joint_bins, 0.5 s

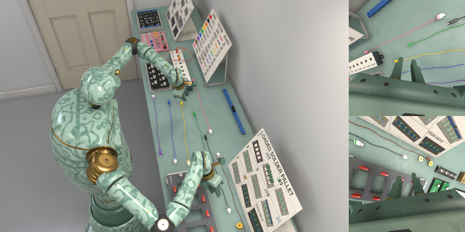R joints 68 53 -60 113 100 -125 57, 498 -301 174, 28 -18 -94, 55 -77 31, 26. L joints 108 57 -112 114 97 -92 52, 494 314 171, 29 19 -94, -54 -78 -32, 22. Torso joints 347. Base. Camera 254 -1004 1448, 9 68 -73, 98 -18 -5

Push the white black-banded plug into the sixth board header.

128 127 128 127 128 128 128 60 128 128 128 127 128 128 127 51 128 136 68 128
